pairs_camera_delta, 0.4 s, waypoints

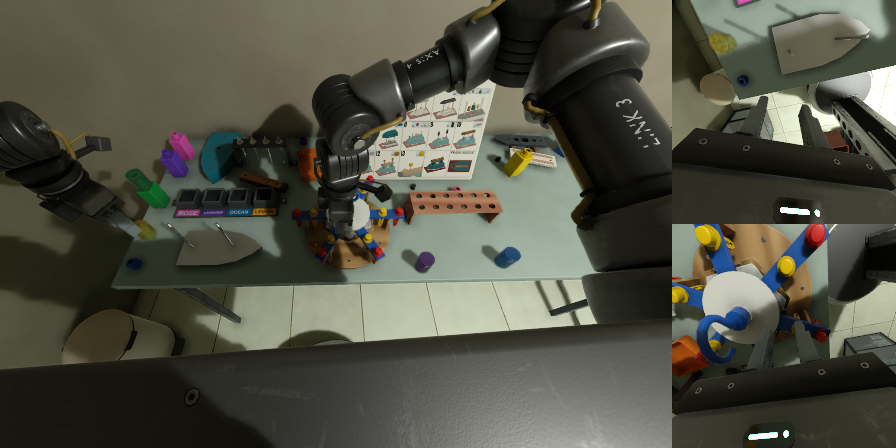R 8 -3 584, -1 53 85, 2 85 -53, 30. L -423 2 488, 0 54 84, 91 36 -23, 44. Base. Camera 1446, 0 -54 -84

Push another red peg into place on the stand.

R: position x=+86 y=+43 z=-22 rotation rx=-0.4 ry=+0.1 rz=-0.1 | L: position x=+0 y=+0 z=+0 rotation rx=+0.0 ry=+0.0 rz=+0.0 | base forward=+0 left=+0 turn_left=+0.0
